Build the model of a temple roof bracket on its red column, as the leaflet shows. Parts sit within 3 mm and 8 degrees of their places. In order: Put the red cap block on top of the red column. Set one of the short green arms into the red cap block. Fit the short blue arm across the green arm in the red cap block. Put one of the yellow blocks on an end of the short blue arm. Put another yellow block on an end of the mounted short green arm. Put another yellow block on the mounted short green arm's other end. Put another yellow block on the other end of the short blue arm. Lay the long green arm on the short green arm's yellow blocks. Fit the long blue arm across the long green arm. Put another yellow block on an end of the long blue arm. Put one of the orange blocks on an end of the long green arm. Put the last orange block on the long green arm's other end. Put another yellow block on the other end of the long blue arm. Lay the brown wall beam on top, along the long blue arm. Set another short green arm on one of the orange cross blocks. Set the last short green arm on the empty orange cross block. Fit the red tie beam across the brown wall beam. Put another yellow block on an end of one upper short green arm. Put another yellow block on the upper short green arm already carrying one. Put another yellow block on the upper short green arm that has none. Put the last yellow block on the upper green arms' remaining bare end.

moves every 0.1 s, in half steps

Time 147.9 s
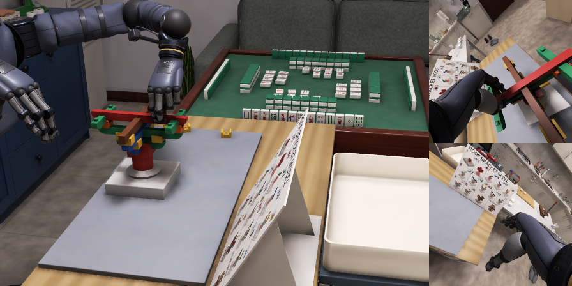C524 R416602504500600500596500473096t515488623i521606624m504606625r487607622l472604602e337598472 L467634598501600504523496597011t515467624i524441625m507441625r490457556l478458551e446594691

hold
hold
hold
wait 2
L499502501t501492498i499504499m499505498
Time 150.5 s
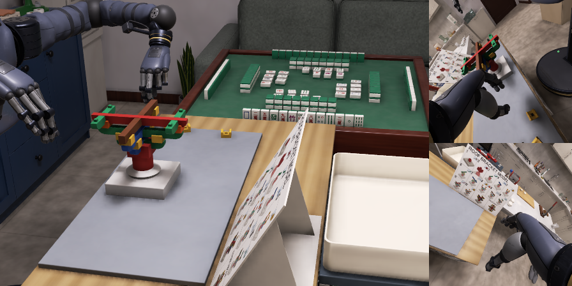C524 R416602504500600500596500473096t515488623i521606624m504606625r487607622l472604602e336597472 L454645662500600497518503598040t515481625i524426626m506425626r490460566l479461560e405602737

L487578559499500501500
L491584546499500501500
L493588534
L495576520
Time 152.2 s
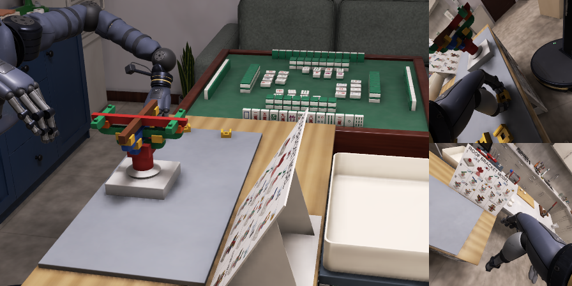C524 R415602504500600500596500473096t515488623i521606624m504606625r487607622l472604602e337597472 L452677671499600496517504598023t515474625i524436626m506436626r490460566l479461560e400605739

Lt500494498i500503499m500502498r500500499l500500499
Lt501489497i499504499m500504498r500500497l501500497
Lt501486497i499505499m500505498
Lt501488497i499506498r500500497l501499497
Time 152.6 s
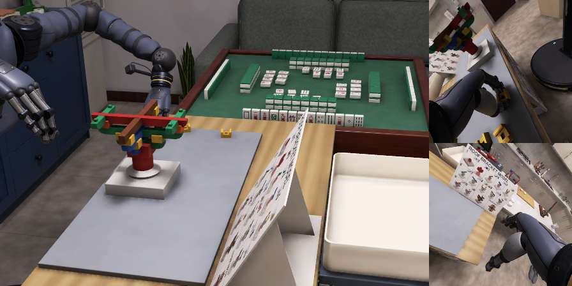C524 R416602504500600500596500473096t515488623i521606624m504606625r487607622l472604602e337597472 L452677671499600496517504598021t515472624i524436626m506436625r490460563l479461557e400605739

L500488500m500506498r500500497
L499474499l500500498
L495450485r500500497l500500498
L489428468
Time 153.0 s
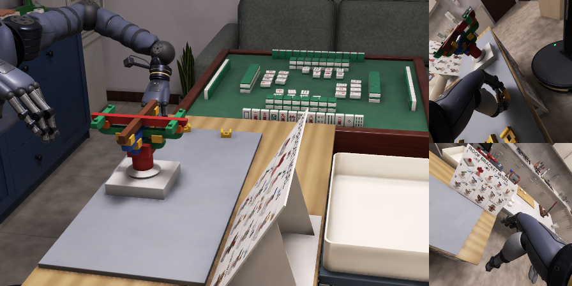C524 R416602504500600500596500473096t515488623i521606624m504606625r487607622l472604602e337597472 L452669669499600496518504598021t515473624i524436625m507436625r491460560l479460554e399604740

L482420451500502500500t501488497r500499497l500499498
L477420439
L477422430500502500500
Re499500501 L475426426r499499498l500499498e532490486
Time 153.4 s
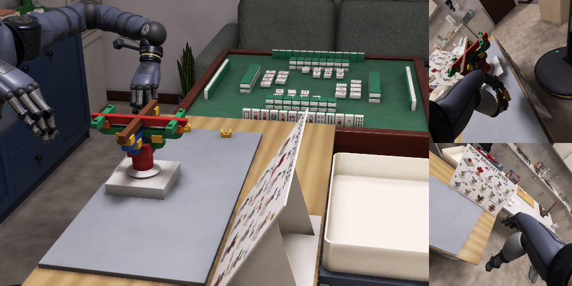C524 R415602504500600500596500473096t515488623i521606624m504606625r487607622l472604602e337597472 L447652655500600496519504598021t515472624i524436625m507436625r491459558l479459552e401603739

L474430425e540486483
Re496498502 L472432423500502500500e546486477
L472434421r500498499e554488471
L474436419499502501500e558478463
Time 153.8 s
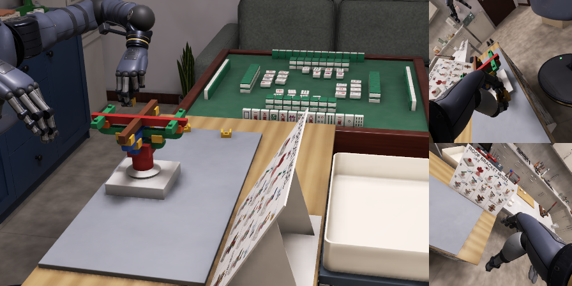C524 R415602504500600500596500473096t515488623i521606624m504606625r487607622l472604602e336597472 L441637638500600496520504598021t515472624i524436625m507436625r490457556l478458551e411600733

L472438418499502501500e563472455
L471444416
L471464419
L474486428497502500500
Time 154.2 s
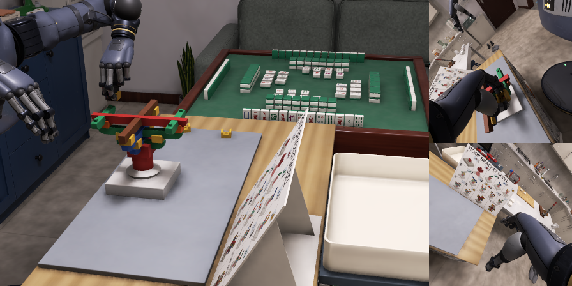C524 R415602504500600500596500473096t515488623i521606624m504606625r487607622l472604602e336597472 L434627621499600496521504598021t515472624i524436625m507436625r490457556l478458551e425594723

L485500457
L497510486
L501510501500500500500
L500504503
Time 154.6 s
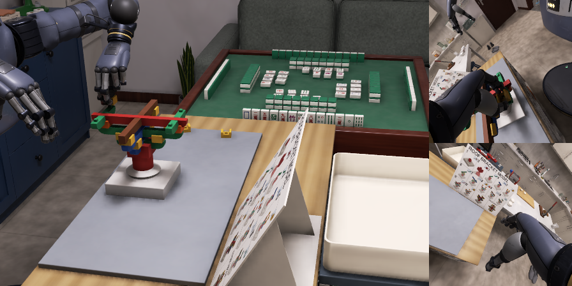C524 R415602504500600500596500473096t515488623i521606624m504606625r487607622l472604602e336597472 L433629617499600496522504598021t515472624i524436625m507436625r490457556l478458551e429594719

hold
hold
hold
hold
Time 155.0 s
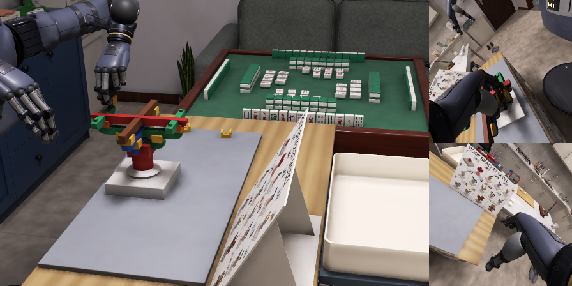C524 R416602504500600500596500473096t515488623i521606624m504606625r487607622l472604602e336597472 L433629617499600496522504598021t515472624i524436625m507436625r490457556l478458551e429594719

hold
L500502500500498500500
L501506499500496500500
L501508501
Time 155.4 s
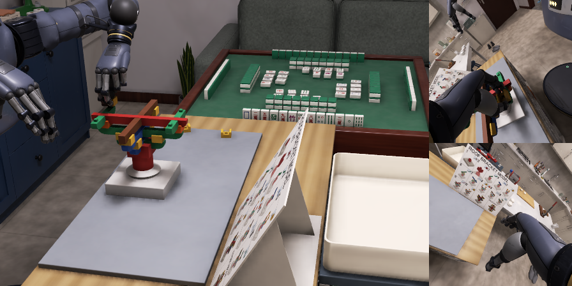C524 R415602504500600500596500473096t515488623i521606624m504606625r487607622l472604602e336597472 L433630617499600496520504598021t515472624i524436625m507436625r490457556l478458551e429594719

L501508501
L500510500
L499510499
hold
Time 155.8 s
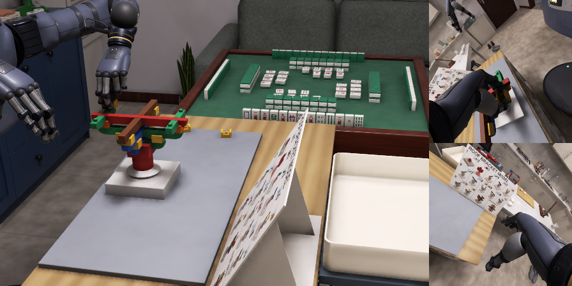C524 R416602504500600500596500473096t515488623i521606624m504606625r487607622l472604602e336597472 L433631617499600496520504598021t515472624i524436625m507436625r490457556l478458551e428595719

hold
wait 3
Lt501494499i500503499m500503499
L500502500t499500500i500501500m500501500
Lt500501500i500499500m500498500
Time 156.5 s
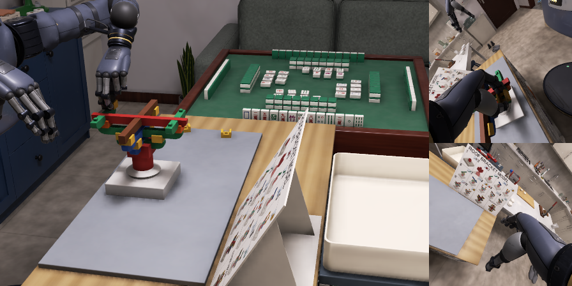C524 R415602504500600500596500473096t515488623i521606624m504606625r487607622l472604602e336597472 L433632617499600496520504598023t515474625i524436625m507436626r490457556l478458551e428595719

L500498500t500502500i500497500m500497500
L500478500t500503500i500495500m500496500
L502462504t500507500i500491500m500491500r500501502l500501501
L510462528500496500500t500507500i500491500m500491500r500504503l500502505
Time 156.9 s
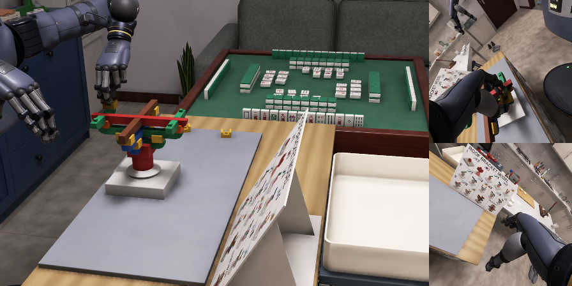C524 R416602504500600500596500473096t515488623i521606624m504606625r487607622l472604602e336597472 L434626618499600496520504598036t515479624i524428625m507428626r490458557l478459551e428594719

L521476557500490500500r500501505l500501504
L529500578500488500500r500501504l501502504
L534522588500486500500r500499505l501501504e430514556
L535534589500486500500l501501504
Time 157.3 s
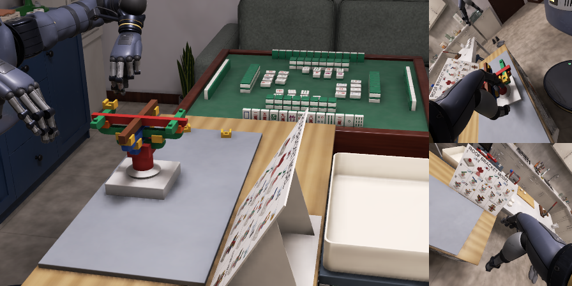C524 R416602504500600500596500473096t515488623i521606624m504606625r487607622l472604602e336597472 L441628635500600495510505599043t515482624i524424625m507424626r490459563l479461557e417596730

L535538586500486500500r500500503
L534542585501488501500
L534546585501488501500r500500502
L532548583500486500500r500501501
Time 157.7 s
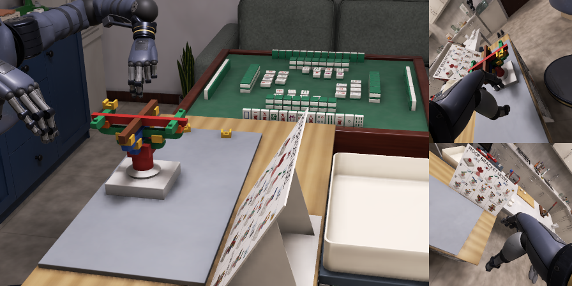C524 R416602504500600500596500473096t515488623i521606624m504606625r487607622l472604602e336597472 L448637653500600495500505600043t515483624i524424625m507424626r490459565l479461559e402600738

L532550581501486499500r500501501
L532552581501488499500
L532554578500488500500
L530558576500488500500
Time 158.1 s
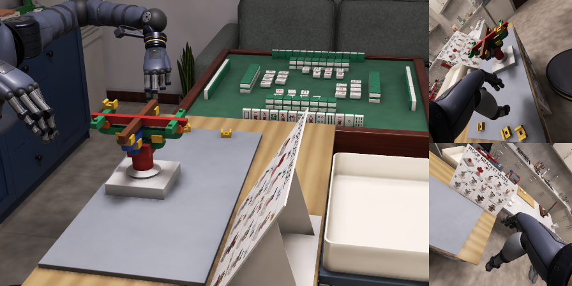C524 R415602504500600500596500473096t515488623i521606624m504606625r487607622l472604602e336597472 L455649671500600495491505599043t515483624i524424625m507424626r490460566l479461559e392602742

L530560576501488499500
L529566572501488499500
L526568564500490500500
L518560546500494500500
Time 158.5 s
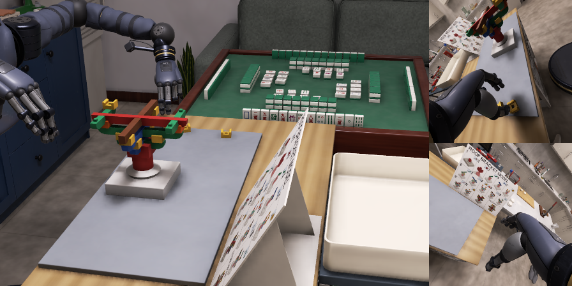C524 R415602504500600500596500473096t515488623i521606624m504606625r487607622l472604602e336597472 L461663686501600495483505598043t515483624i524424625m507424626r490460566l479461559e389602743

L510548525501496499500
L505526510
hold
hold
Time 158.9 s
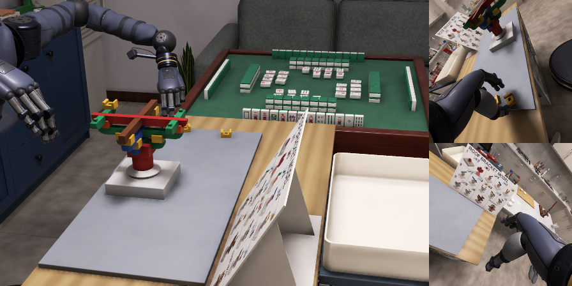C524 R415602504500600500596500473096t515488623i521606624m504606625r487607622l472604602e336597472 L462668688501600496482505598043t515483624i524424625m507424626r490460566l479461559e390602743

hold
L500500500
hold
L499510499t500495500i500505500m500505500
L500528497501500501500
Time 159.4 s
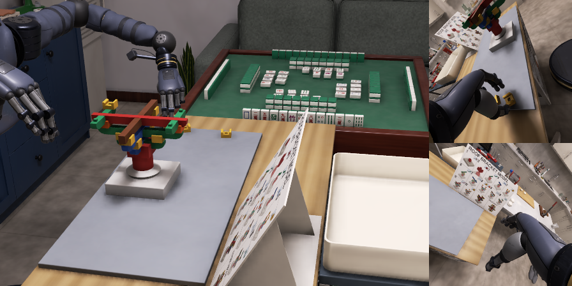C524 R415602504500600500596500473096t515488623i521606624m504606625r487607622l472604602e336597472 L462669687502600496482504598038t515480624i524427625m507426626r490460566l479461559e390602743

L501538499t500495500i500505500m500506500
L501538499t500496500i500505500m500506500
L500526500t500496500i500505500m500506500
L500510500t500496500i500505500m500506500
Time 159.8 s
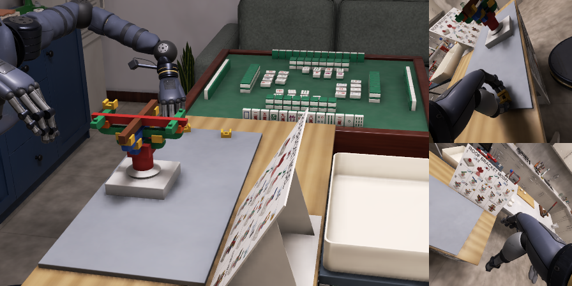C524 R416602504500600500596500473096t515488623i521606624m504606625r487607622l472604602e336597472 L462676687501600496482504598028t515476625i524433626m507433626r490460566l479461559e392603742

Lt500500499i500505500m500501500
Lt500496499i499501499m500502499
Lt501491498i499502499m499503498r500499498l500499499
L500494500t501486498i499504499m499505498r500500497l501500497
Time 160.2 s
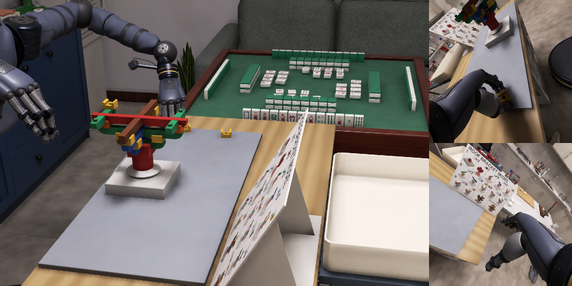C524 R416602504500600500596500473096t515488623i521606624m504606625r487607622l472604602e336597472 L462676687501600496482504598026t515475624i524433625m506434625r490460565l479461559e392603742

L500482500r500500497l501500497
L500460494500498500500i499506498m500506498r500500497l501500497
L501434487500496500500r500500497
L503416473500490500500r500500497l500500498
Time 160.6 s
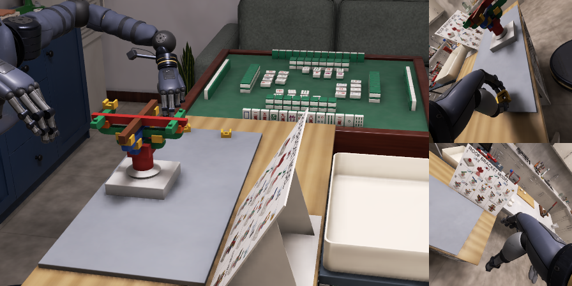C524 R416602504500600500596500473096t515488623i521606624m504606625r487607622l472604602e336597472 L462665685501600496479504598025t515475625i523434625m506434625r491460561l479461555e390602742

L505410453500484500500i500506499r500500497l500500498
L505414435500480500500
L504424425499476501500r500499497l500499498
L502430418499474501500
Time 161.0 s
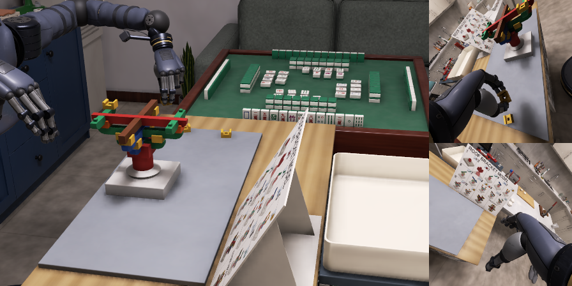C524 R415602504500600500596500473096t515488623i521606624m504606625r487607622l472604602e336597472 L463648671501600496464504593025t515475625i524434625m506434625r491459558l479460552e392601742

L497436414500472500500
L493440410500468500500t500488497r499499499l500499499
L487446407499466501500e551492479
Re501504501 L483450406497466500500e561484472
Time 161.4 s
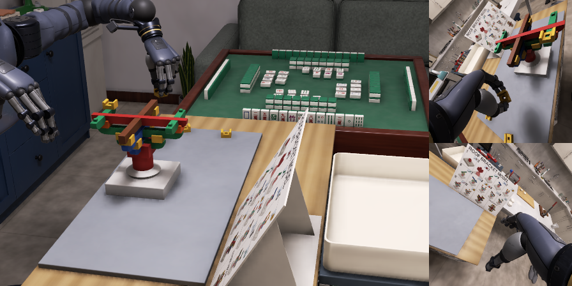C524 R416602504500600500596500473096t515488623i521606624m504606625r487607622l472604602e336597472 L461635651502600497443504582025t514475625i524434625m506434625r490458557l478459551e401601739

L477454403499466499500r500498499l500499499e569476463
L470458405500466500500e579476455
L466462404499466501500e586468441
L460466404499464501500
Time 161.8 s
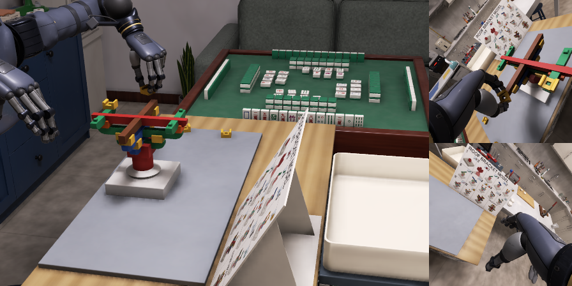C524 R416602504500600500596500473096t515488623i521606624m504606625r487607622l472604602e337598472 L454626631503600497425504566025t514475625i524434625m506434625r490457556l478458550e418595729

L455470407500464500500
L448474409500464500500
L443478411499464501500
L438486411499464501500e566432360
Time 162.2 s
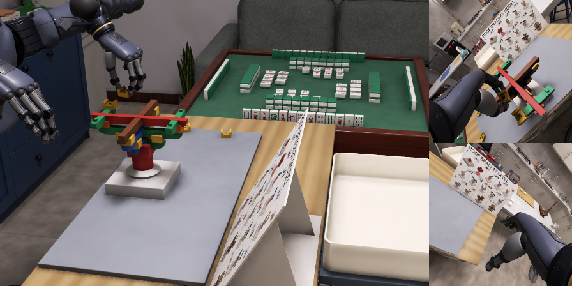C524 R416602504500600500596500473096t515488623i521606624m504606625r487607622l472604602e337598472 L443621611504600498410504544025t514475625i524434625m506434625r490457556l478458550e437584705

L432494414500466500500
L434508424500470500500
L442530436500474500500e521468367
L460536458499482501500e504472409
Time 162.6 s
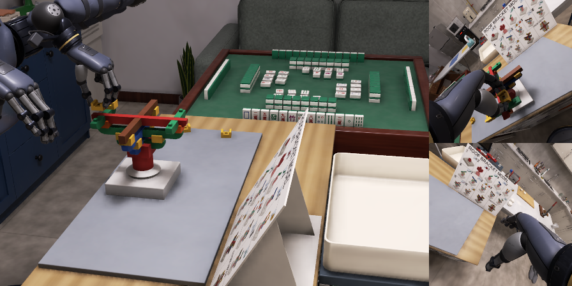C524 R415602504500600500596500473096t515488623i521606624m504606625r487607622l472604602e337598472 L429625596504600499403504524025t514475625i524434625m506434625r490457556l478458550e445573674

L482528484499492501500e495478461
L497514500t502488497e495490493
L500506503
hold
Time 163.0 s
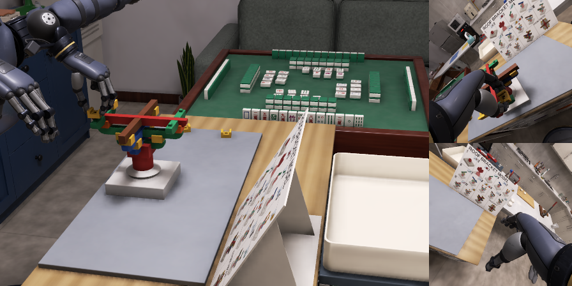C524 R416602504500600500596500473096t515488623i521606624m504606625r487607622l472604602e337598472 L428627595504600499402504522025t515474625i524434625m506434625r490457556l478458550e444570669

L501500499500500500500
hold
hold
hold
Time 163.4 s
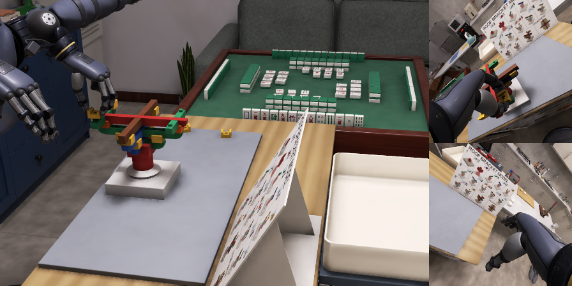C524 R415602504500600500596500473096t515488623i521606624m504606625r487607622l472604602e337598472 L429627595504600499402504522025t515474624i524434625m506434625r490457556l478458550e444570669

hold
hold
L499504499500504500500
L496506499499508501500
L497508500
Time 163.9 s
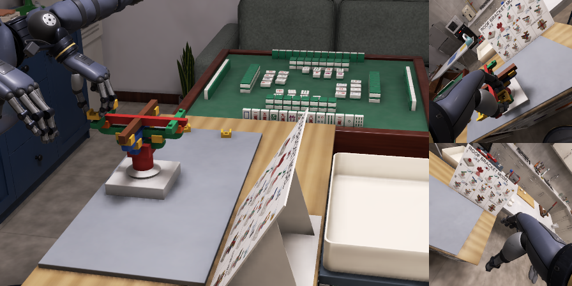C524 R415602504500600500596500473096t515488623i521606624m504606625r487607622l472604602e337598472 L428628594503600498403504525025t515474624i524434625m506434625r490457556l478458550e445571669

L500510500
L501510501500498500500
L500508503
L500504503500498500500
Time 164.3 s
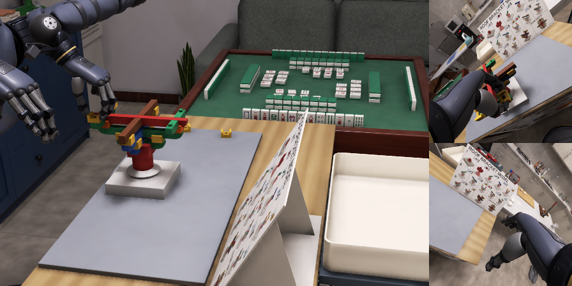C524 R416602504500600500596500473096t515488623i521606624m504606625r487607622l472604602e337598472 L428630595503600498403504524025t515474624i524434625m506434625r490457556l478458550e445572669

L501502501
hold
hold
hold
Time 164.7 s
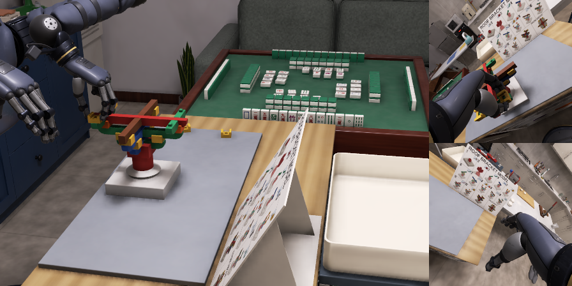C524 R416602504500600500596500473096t515488623i521606624m504606625r487607622l472604602e337598472 L429631595503600498403504524025t515474624i524434625m506434625r490457556l478458550e445572669

Lt500494499i499503499m500503499
L500502500t501500500i500501500m500501500
Lt500501500i500498500m500498500
L499496501t500502500i500497500m500497500
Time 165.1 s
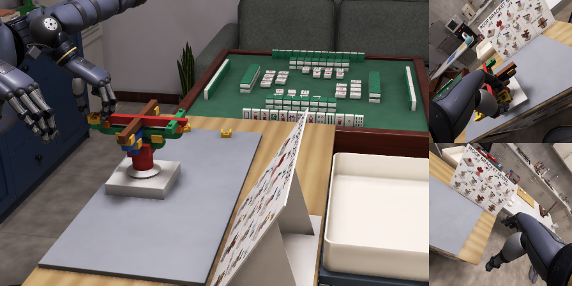C524 R416602504500600500596500473096t515488623i521606624m504606625r487607622l472604602e337598472 L428631595503600498403503524029t515476625i524432626m506433625r490457556l478458550e445572669

L499480501t500503500i500496500m500496500
L502464504t500507500i500492500m500492500r500501502l500501501
L514456526501496499500m500493500r500504504l501502505
L525460553500494500500t500504500m500495500r500501505l500501504
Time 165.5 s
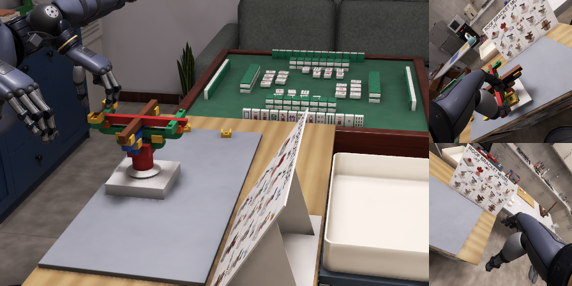C524 R415602504500600500596500473096t515488623i521606624m504606625r487607622l472604602e337598472 L430623598504600499403504522043t515483625i524424626m506425625r490460559l478460553e444569673

L536480576500490500500t500501500r500501503l501502504
L545502590500488500500r500499504l500501504e477522606
L548516593501488501500l501501504e470532610
L547522591500488500500r500499503e463542607
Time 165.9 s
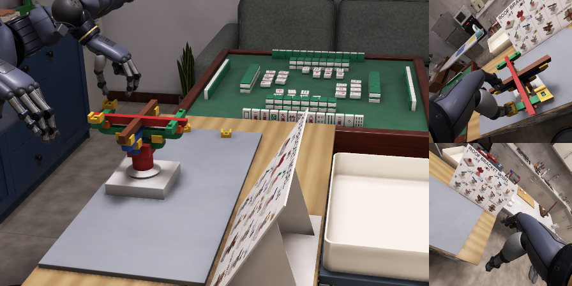C524 R416602504500600500596500473096t515488623i521606624m504606625r487607622l472604602e337598472 L440624617503600499401503514044t515483625i524424626m506424626r490459563l479461558e439574696

L545528590501488499500r500500502
L545530590501488499500l500500501
L544534589500488500500r500501501
L542536587500490500500
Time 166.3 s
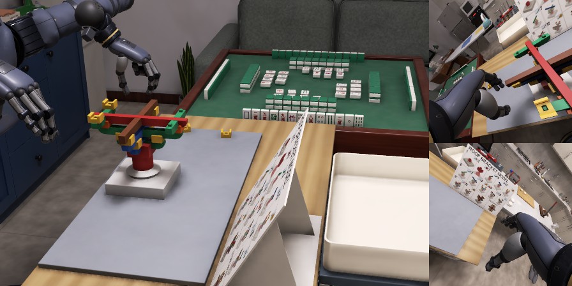C524 R416602504500600500596500473096t515488623i521606624m504606625r487607622l472604602e337598472 L450631637503600499400503505044t515483625i524424626m506424626r490459565l479461560e428585717

L544538586501490499500r500501501
L544540586501488499500
L542542584500488500500
L542544584500488500500
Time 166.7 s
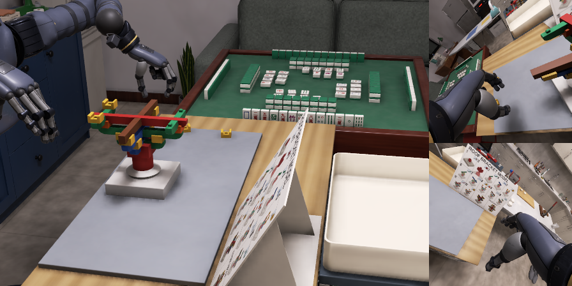C524 R416602504500600500596500473096t515488623i521606624m504606625r487607622l472604602e337598472 L460640655503600499400503497044t515483625i524424626m506424626r490460566l479461560e413596732

L541548583501488499500
L542552582501490499500
L542556579501490499500
L539560576500490500500
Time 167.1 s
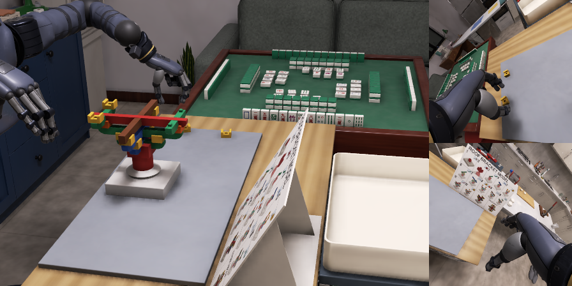C524 R415602504500600500596500473096t515488623i521606624m504606625r487607622l472604602e337598472 L469652673504600501401504489044t515483625i524424626m506424626r490460566l479461560e401601739

L536566571499490499500
L531570561500492497500
L522564541501494499500
L510550522
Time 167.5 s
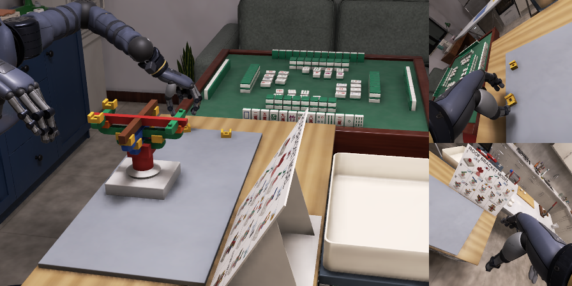C524 R416602504500600500596500473096t515488623i521606624m504606625r487607622l472604602e337598472 L475666684504600501401504484044t515483625i524424626m506424626r490460566l479461560e396603741

L503528508
hold
hold
hold
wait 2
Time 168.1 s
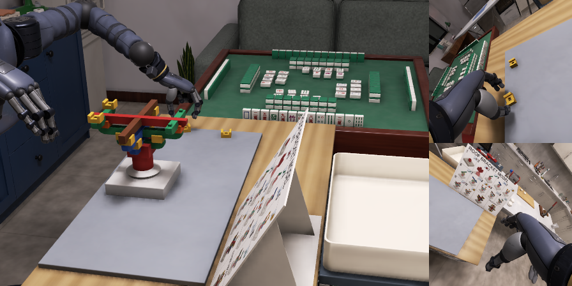C524 R416602504500600500596500473096t515488623i521606624m504606625r487607622l472604602e337598472 L475668685504600501401504484044t515483625i524424626m506424626r490460566l479461560e396603741

L501518499t500494500i500505500m500505500
L501536499
L501540499t500494500i500505500m500506500
L501532499t500495500i500506500m500506500
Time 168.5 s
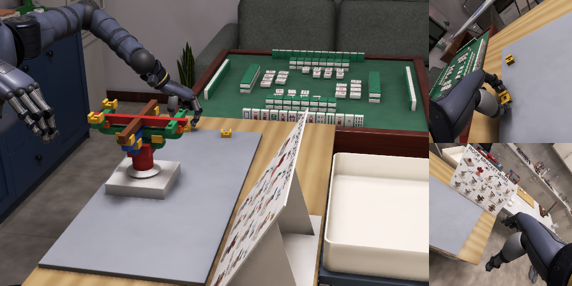C524 R416602504500600500596500473096t515488623i521606624m504606625r487607622l472604602e337598472 L475675685504600501401504484032t515477625i524429626m506430626r490460566l479461560e398604740

L500518500t500495500i500506500m500506500
Lt500495500i500506500m500506500
Lt500497499i500501499m500501499
Lt500493498i499502499m500502498r500500499l500499499
